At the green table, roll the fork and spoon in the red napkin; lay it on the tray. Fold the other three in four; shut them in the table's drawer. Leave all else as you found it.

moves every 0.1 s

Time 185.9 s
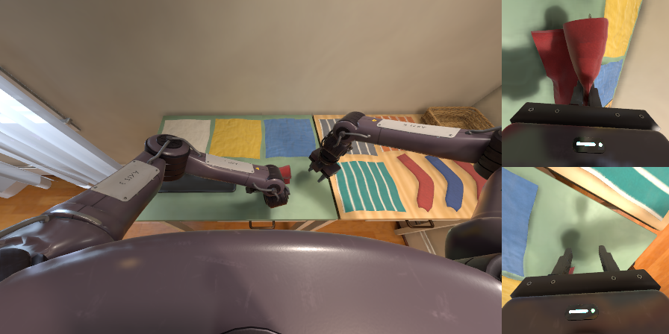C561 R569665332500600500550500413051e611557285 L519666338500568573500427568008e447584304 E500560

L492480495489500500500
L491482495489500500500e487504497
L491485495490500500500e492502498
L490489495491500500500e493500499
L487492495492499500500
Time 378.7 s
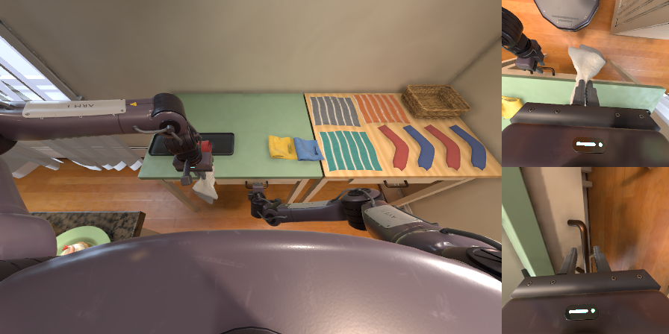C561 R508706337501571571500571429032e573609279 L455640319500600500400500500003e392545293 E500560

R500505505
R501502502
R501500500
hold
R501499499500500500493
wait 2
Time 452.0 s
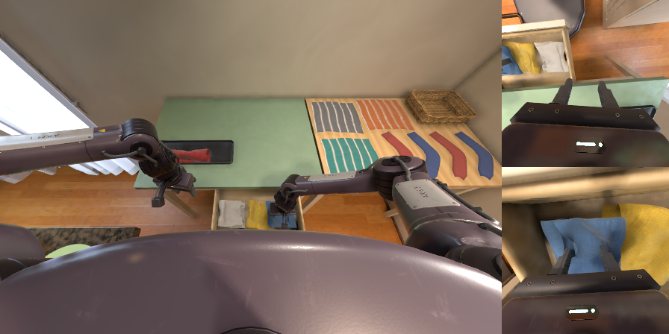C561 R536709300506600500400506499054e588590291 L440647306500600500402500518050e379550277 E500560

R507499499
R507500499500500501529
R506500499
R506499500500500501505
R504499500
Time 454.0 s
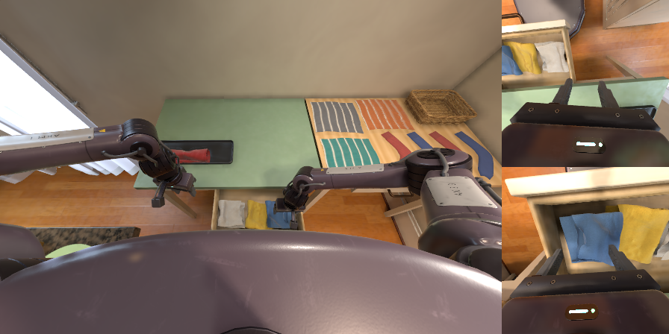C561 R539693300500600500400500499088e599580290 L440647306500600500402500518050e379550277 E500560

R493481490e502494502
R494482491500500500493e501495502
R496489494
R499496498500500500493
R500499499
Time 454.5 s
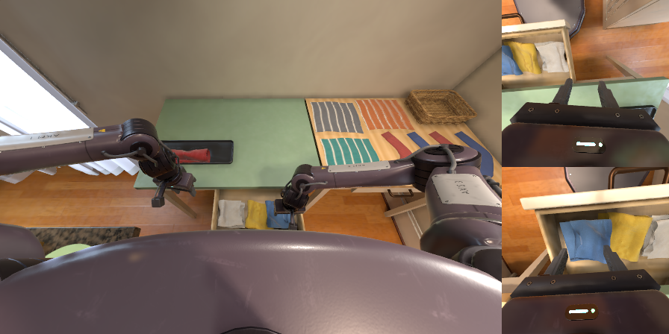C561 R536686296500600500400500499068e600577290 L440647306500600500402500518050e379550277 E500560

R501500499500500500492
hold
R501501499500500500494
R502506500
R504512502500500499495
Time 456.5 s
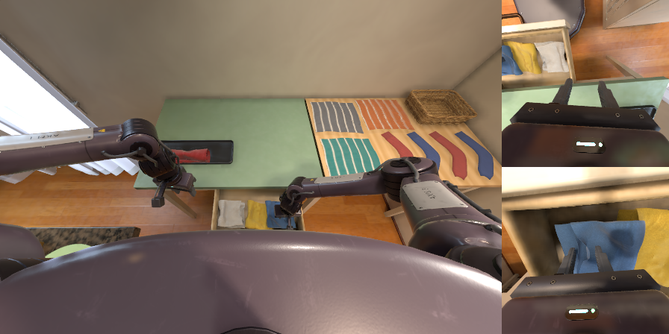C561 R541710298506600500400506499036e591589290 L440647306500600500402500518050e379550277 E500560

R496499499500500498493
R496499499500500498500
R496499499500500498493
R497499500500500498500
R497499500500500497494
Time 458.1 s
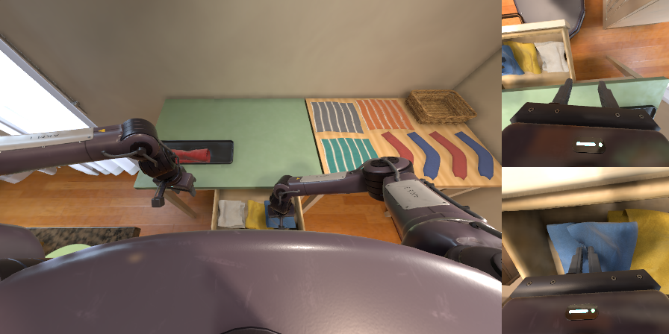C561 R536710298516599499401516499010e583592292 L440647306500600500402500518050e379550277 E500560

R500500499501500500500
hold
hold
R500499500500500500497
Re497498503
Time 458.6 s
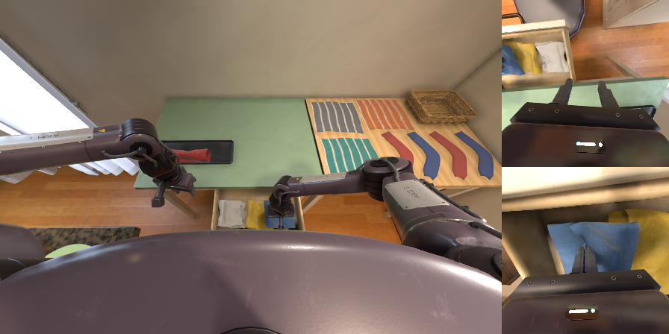C561 R536710299516599500401516499002e582592292 L440647306500600500402500518050e379550277 E500560

hold
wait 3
R500500499
R500499499500500501500
R501495499500500503500
R502492500500500505500
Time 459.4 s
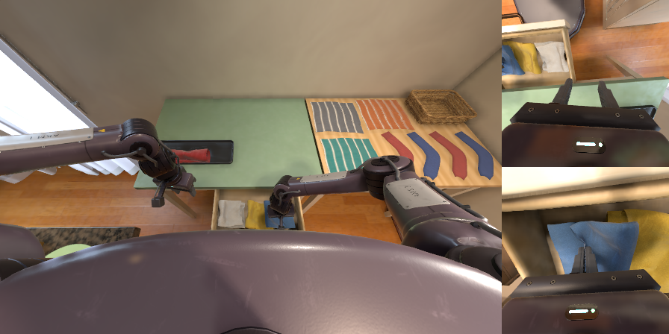C561 R536709298514599500401514499002e584591293 L440647306500600500402500518050e379550277 E500560

R503490500500500507500
R503489500500500508500
R504491499500500508500
R505494500500500508500
R505497500500500507500
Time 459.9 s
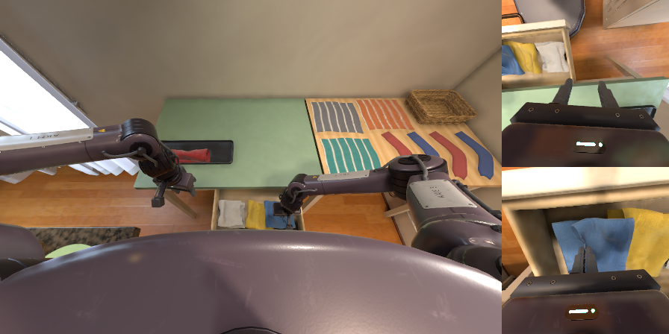C561 R538704299500600500400500499002e595585289 L440647306500600500402500518050e379550277 E500560

R506499500500499505500
R508500501500499505500
R508501501500499505500
R507501500500499504500
R506501500500499504500
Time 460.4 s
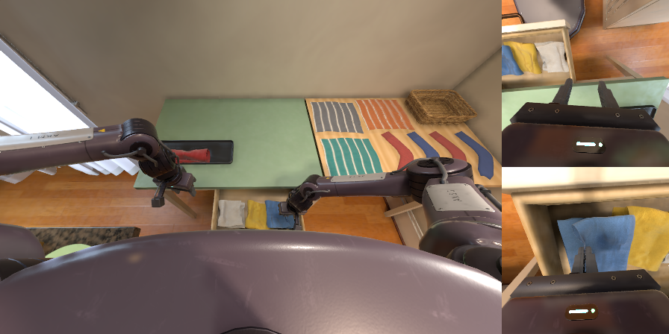C561 R541704299491600499400491498002e601583286 L440647306500600500402500518050e379550277 E500560

R506502500500499504500e505496498
R505504500500499503500
R504505501501499502500
R504505500501500502500
R503504499500500502500
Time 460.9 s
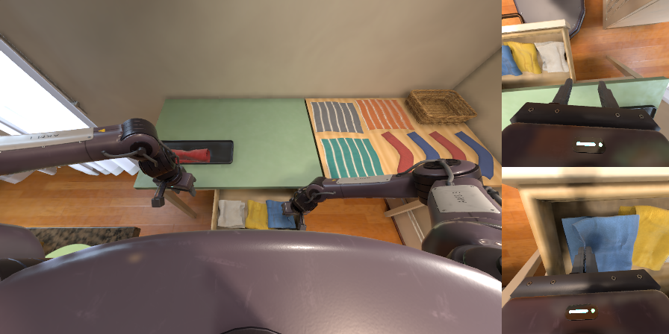C561 R544707300486599500401486496002e603582284 L440647306500600500402500518050e379550277 E500560

R502502499
R501501499
hold
hold
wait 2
R501499500
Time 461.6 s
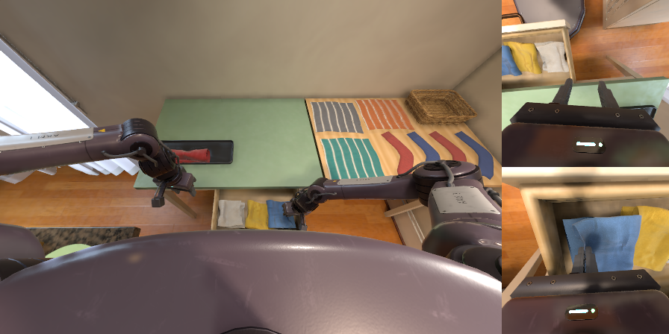C561 R544708300485599500401485496002e603583284 L440647306500600500402500518050e379550277 E500560

R502500500500500499500
R503500499
R503500499500500499510
R503500499500500498506
R503499499500500497510
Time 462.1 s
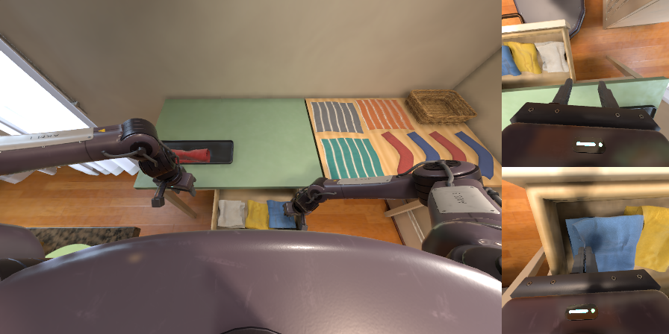C561 R546708300487599499401487496002e603583284 L440647306500600500402500518050e379550277 E500560

R503499499500500497500
R503499499501500497516
R503499500501500497500
R503499499500500497500
R503498499
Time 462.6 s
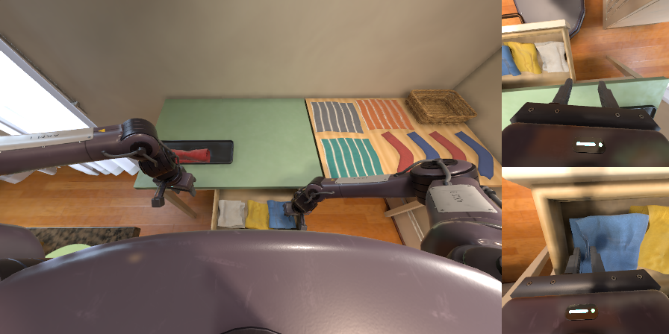C561 R547708300493600500400493496018e602583285 L440647306500600500402500518050e379550277 E500560

R502497499
R501492499500500499500
R501488499500500498500
R501486500500501497500
R501485500500501497500e499493505
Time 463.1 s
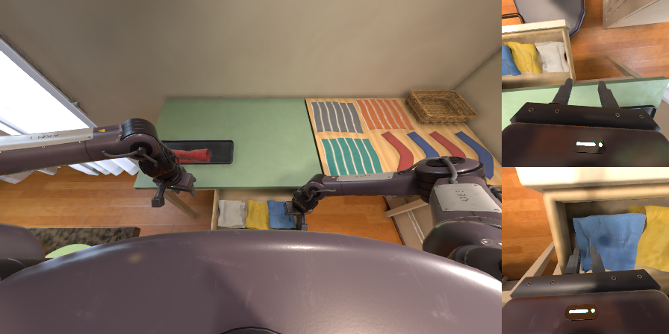C561 R548703300496600500400496497018e603581285 L440647306500600500402500518050e378550277 E500560

R501485499500501497500e499492506
R501487499500501497500
R501492499500500498500
hold
hold
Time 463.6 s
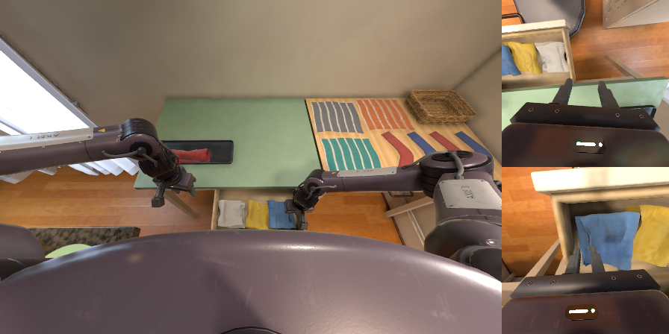C561 R548698300500600500400500497018e603578287 L440647306500600500402500518050e379550277 E500560

hold
hold
hold
R499499499
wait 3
R499491499500499500503
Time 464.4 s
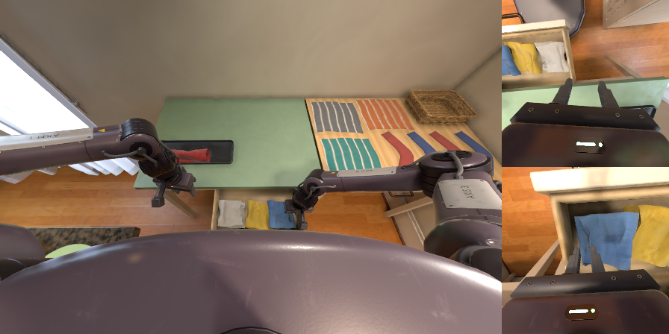C561 R548697300500600500400500497018e603578287 L440647306500600500402500518050e379550277 E500560

R499481498500496500505
R498469497501493500500
R497460495501491500507
R496457494501490500500e508478501
R496460494501489500500e505481501
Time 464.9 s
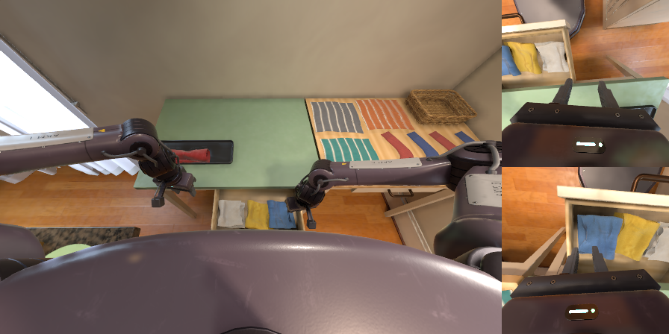C561 R546678298500600502402500482025e608569286 L440647306500600500402500518050e378550277 E500560

R497475496e506496495
R499492498500498500500e504511490
Re504516488
Re503516488
Re502516488
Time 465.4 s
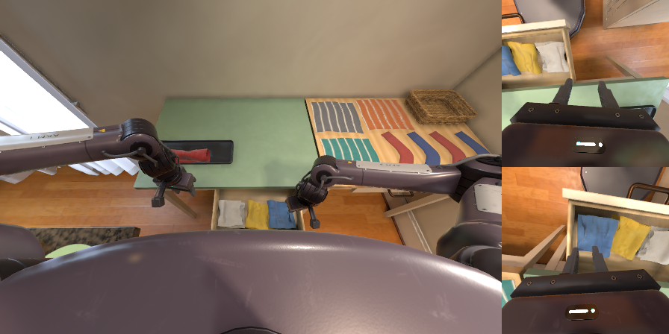C561 R546674298500600502402500478025e612573280 L440647306500600500402500518050e378550277 E500560

R500499499500500500503e502516488
R499494497501496499500e501507495
R497486495502491499500e500496502
R494486493502488500500
R494494491502488500500
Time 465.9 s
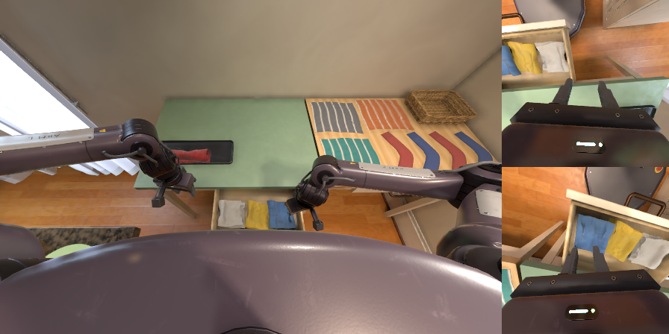C561 R544669295500600504407502464028e612575278 L440647306500600500402500518050e379550277 E500560

R493499490503487499500
R492500488504486499500
R491500486505486499500
R490499484505485499500
R490499483505484498500
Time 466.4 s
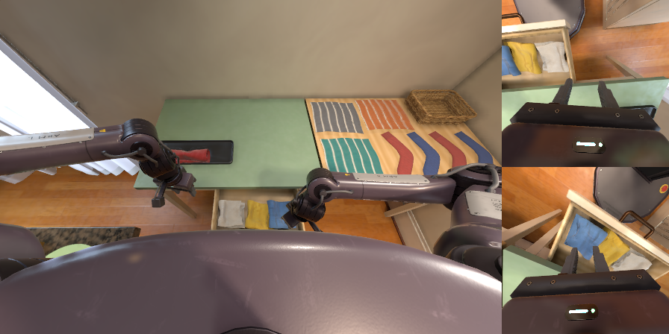C560 R539669288500599512420508440028e611578278 L440647306500600500402500518050e379550277 E500560

R489500483506484498500
R488500482507484497500
R488500482507484497500e486510510
R488499482506485497500e483511511
R488499483506485496500
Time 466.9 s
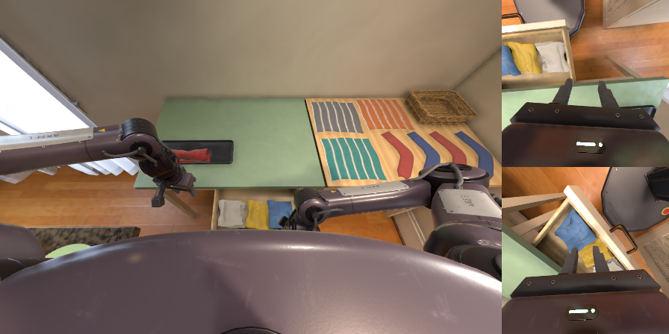C560 R532669279501597525442520421028e605583282 L440647306500600500402500518050e379550277 E500560

R489500484506487496500
R489500486505490497500e485528492
R489499488504491498500e497537465
R490500487504491498500e504540445
R492500487505490496500e503533447
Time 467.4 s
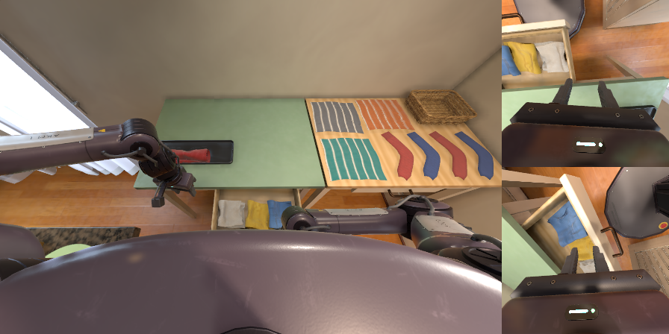C560 R526669272500594533461530413028e599600270 L440647306500600500402500518050e379550277 E500560

R491502487505490496500e496520469
R486506487505490496500e486512497
R483514487506490496500e477508517
R481523486506489495500e466506530
R480529485505489495500e458504535
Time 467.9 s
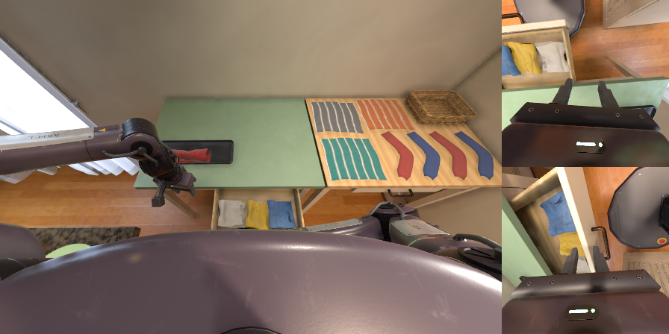C560 R517677265501590543483542411028e589608269 L440647307500600500402500518050e379550278 E500560

R481532485505490496500e451502533
R483534486504491496500e449503524
R485532488503492496500e451503514
R488526490503494497500e459502508
R492518493502496498500e471500504
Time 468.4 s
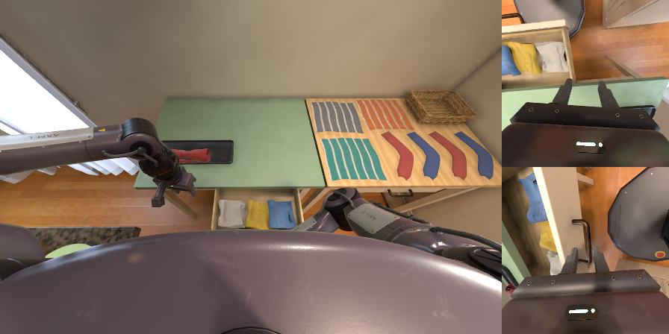C560 R508694259500587550499550413028e563610280 L440647307500600500402500518050e379550278 E500560

R496511496501498499500
R498504498500499500500
R500500499
hold
hold
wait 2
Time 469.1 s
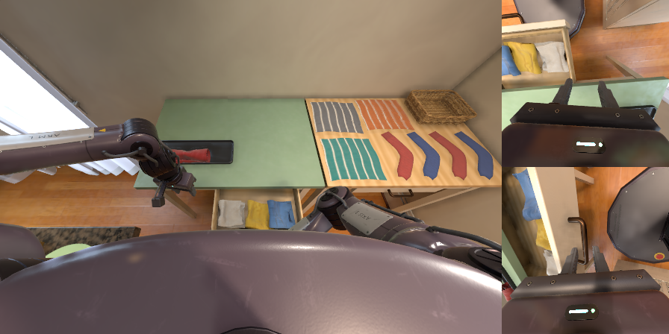C560 R507696259500587550501550413028e558610281 L440647307500600500402500518050e379550278 E500560

R501499498
hold
R501500499
hold
hold
R501503501
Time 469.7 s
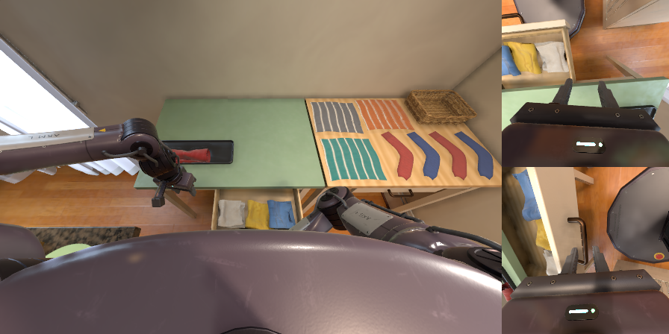C560 R508696258500587550501550413028e558610281 L440647307500600500402500518050e379550278 E500560

R501507503
R500511506
R500514508
R501516509
R501515509
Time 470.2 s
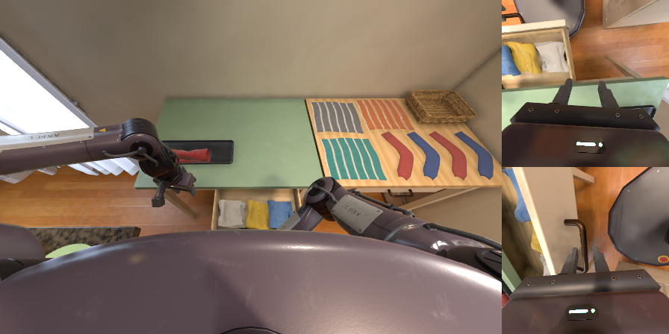C560 R508704263500586550501550414028e550606285 L440647307500600500402500518050e379550278 E500560

R501512507
R501508504
R500504502
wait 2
R501499499500500500493
hold
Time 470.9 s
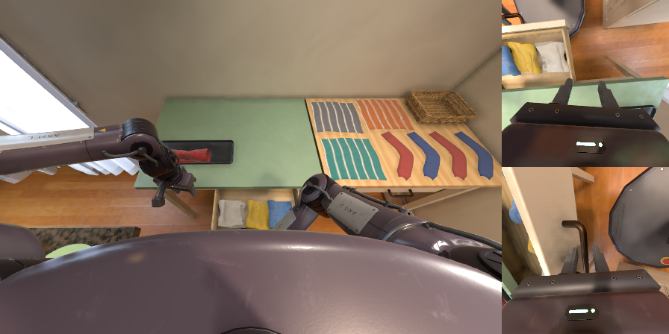C560 R507707265500587550501550413028e547605287 L440647307500600500402500518050e379550278 E500560

hold
hold
hold
hold
R501500499500500500493
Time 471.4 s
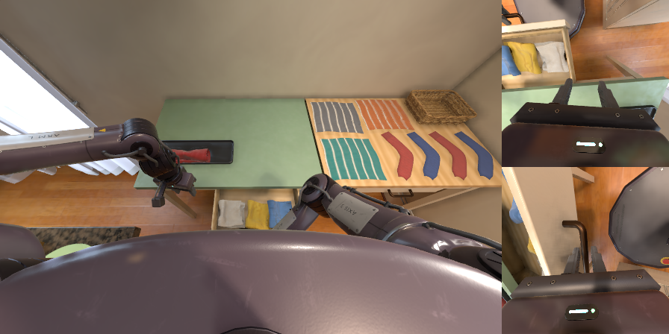C560 R507707265500587550501550413015e547605287 L440647307500600500402500518050e379550278 E500560

hold
R501500499500500500495
hold
hold
R501500498500500500496
R501500498500500500496
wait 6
R501500500
R501500502501500500500
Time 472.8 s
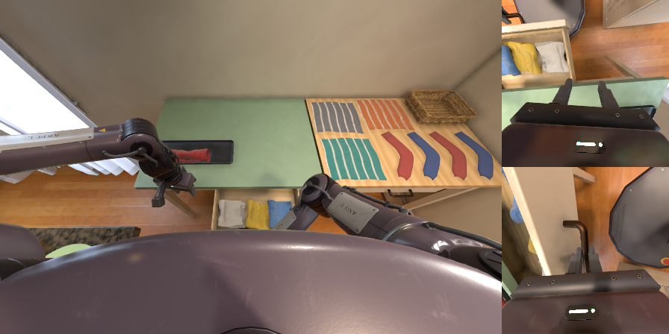C560 R508707265500586550501550414012e547605287 L440647306500600500402500518050e379550278 E500560

R501500507503500500500
R501500513504500500500
R501499521506500500500
R501499527508500500500
R501499529508500500500
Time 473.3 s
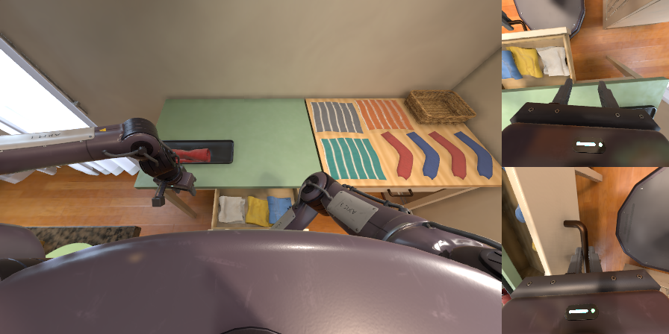C560 R508707272500583556501556417012e546604289 L440647307500600500402500518050e379550278 E500560

R502499531508500500500e493493506
R502499532509500500500e492493506
R502498533509500500500e494493505
R502498534508500500500
R502498535508500500500e500492507
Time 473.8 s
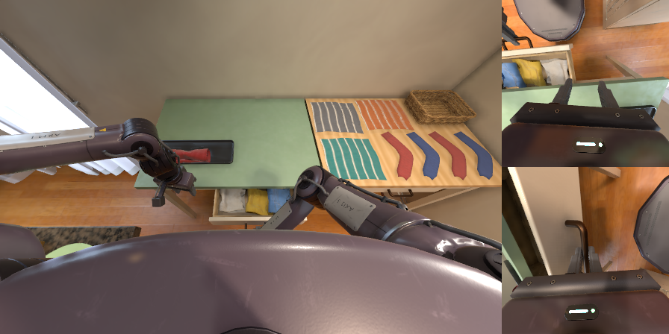C560 R508707285500576565501565424012e543600291 L440647307500600500402500518050e379550278 E500560

R502498534507501500500e506494507
R502498533506501500500e509494508
R502498532505501500500e510493508
R502498530504501500500e509493507
R502498530e506492507
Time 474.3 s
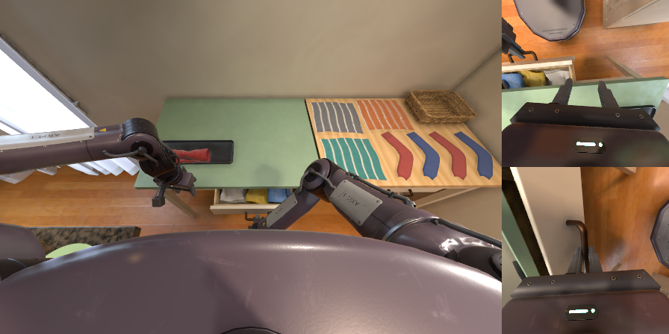C560 R508706298500572569501569428012e547597295 L440647307500600500402500518050e379550278 E500560

R502498529e505492507
R502498531e504492507
R502498531e503492507
R502498532e502492506
R502498531e501492506
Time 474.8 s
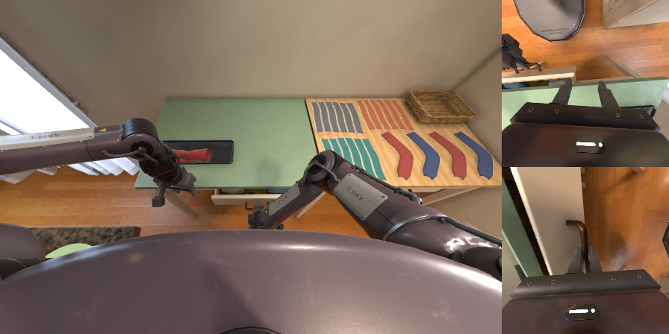C560 R508707311500572569501569428012e549593298 L440647307500600500402500518050e379550278 E500560

R502498530e501494505
R502498528e501495504
R502498525
R502498523
R502498520
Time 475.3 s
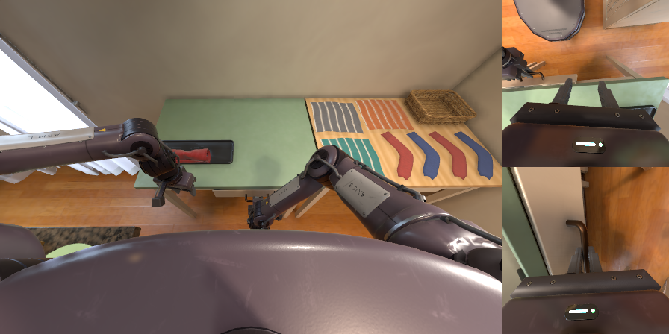C560 R508706321500572569501569428012e550590300 L440647307500600500402500518050e379550278 E500560

R502498518e503499501
R502498516e505500500
R502498515e505500500
R502498513e504500500
R502498511e503501500
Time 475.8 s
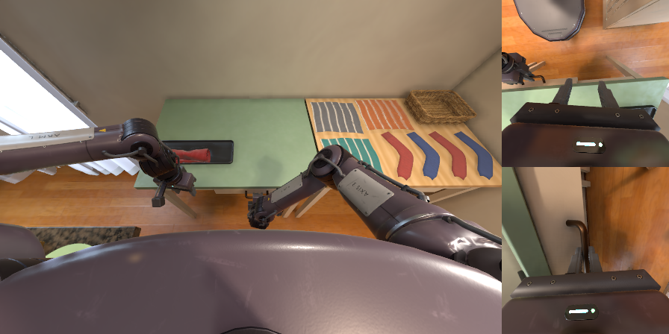C560 R508706325500572569501569428012e552591300 L440647307500600500402500518050e379550278 E500560

R502498509e502500500
R502498508502500500500e501500500
hold
hold
R502498505502500500510
R502498503502500500518
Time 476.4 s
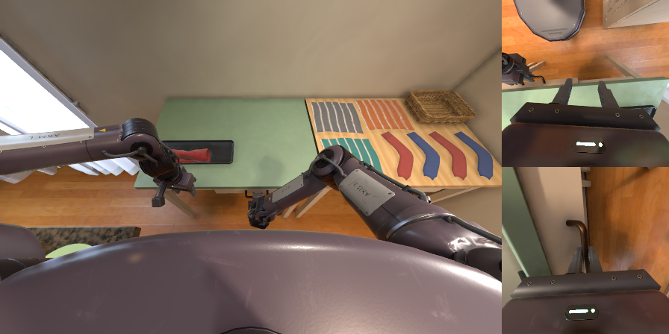C560 R508706325500572570501570428012e553591300 L440647307500600500402500518050e379550278 E500560

R502498501
R501499497
R500499495
L501499498500500500507
R500496495
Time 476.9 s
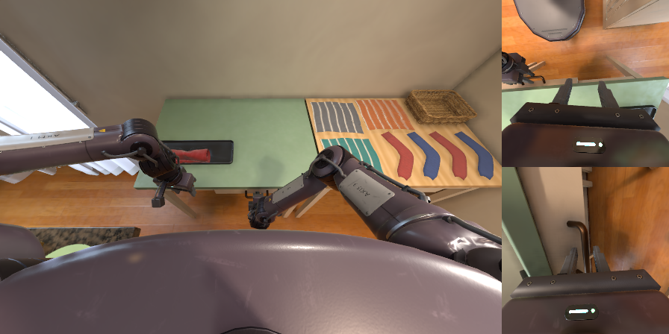C561 R508706324500571571501571429030e553591299 L440647306500600500402500518050e379550277 E500560

R501493492 L501499500500500500514
R501489489
R501486485 L501499499500500500520
R501483484
R501482484500501500510 L501499498500500500505
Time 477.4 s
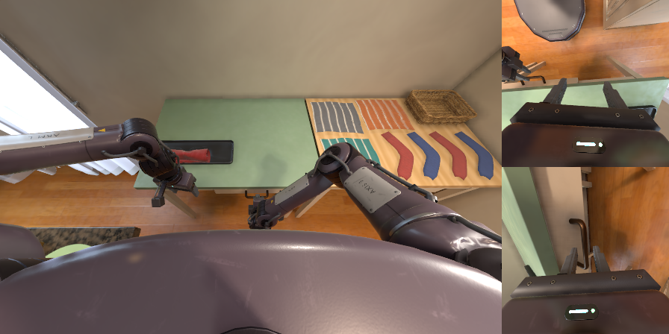C561 R508700318500571571501571429030e557589300 L440647306500600500402500518071e379550277 E500560

R505482485499501500500
R508481485498501501520 L501500498500500500505
R514478485496501501500 L501500496
R521475484495501501518 L501499494501500501505
R526473484493502502500 L501499493
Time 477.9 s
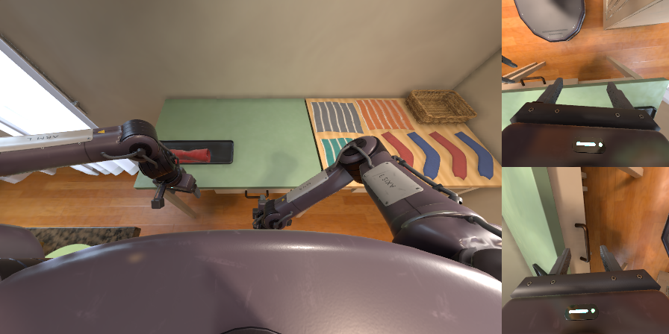C561 R514688309500575566499566425060e570584302 L440647305500600500402500518086e379550277 E500560

R530473483491503502510 L501499493500500500505
R532473483491503502500 L501499493
R534472483490503502510 L501499492500500500505
R535472484490504502500 L500499492
R536474484490504502509 L501499492500500500505
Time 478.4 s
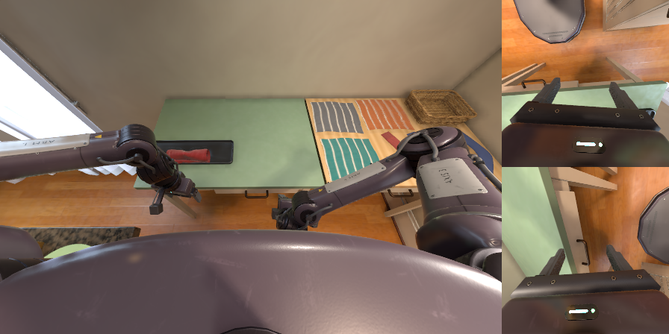C561 R531672300501586551491551414081e596571296 L440647301500600500402500518096e377550275 E500560

R534476485490504502500e545473472 L501499492
R531478486491503502510e546480460 L501500493500500500505
R527481489493503501500e540488458 L500500494
R522485491494503501510e529492462 L500499494500500500505
R516489493495502500500e520496472 L500499496
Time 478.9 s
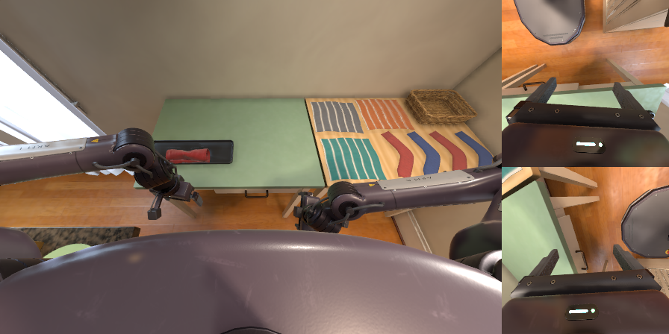C560 R547660294500593537484536408110e618561276 L440647298500600500402500518110e376551274 E500560

R510493495497501500500 L500500497
R505497497
hold
hold
hold
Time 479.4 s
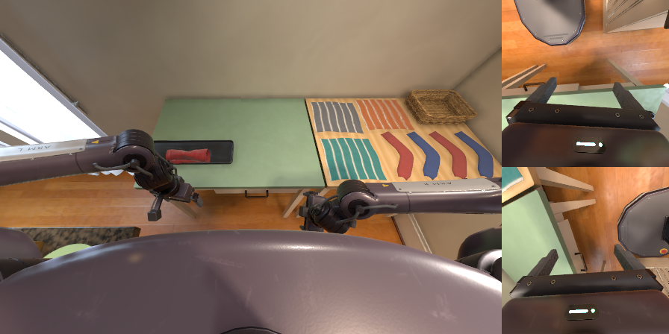C560 R549659292500594534483534407110e621560271 L440647298500600500402500518110e376551273 E500560

hold
hold
hold
hold
hold
